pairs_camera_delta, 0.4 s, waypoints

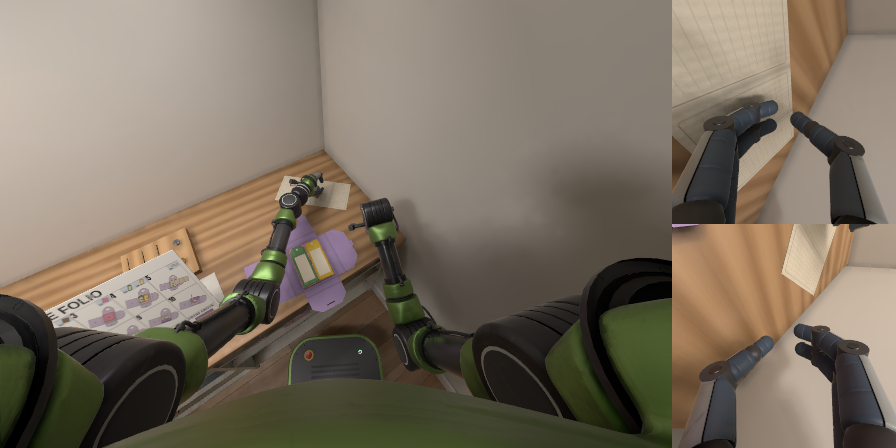R 118 -41 862, -7 -33 94, -27 -90 -34, 22, tips 0 -20 146, 12 19 147, -12 19 147. L -69 -171 979, 32 -20 93, 29 -91 -29, 14, tips 0 16 145, 12 -15 147, -12 -15 147. Base. Camera 1607, 0 -53 -85

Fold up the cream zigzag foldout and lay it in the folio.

R: position x=-41 y=-66 z=+55 rotation rx=-1.9 ry=-2.2 rz=-27.3 grip=+1 thumb thumb_x=+0 thumb_y=+0 thumb_z=+0 index index_x=+0 index_y=+0 index_z=+0 middle middle_x=+0 middle_y=+0 middle_z=+0 | L: grip=+1 thumb thumb_x=+0 thumb_y=+0 thumb_z=+0 index index_x=+0 index_y=+0 index_z=+0 middle middle_x=+0 middle_y=+0 middle_z=+0
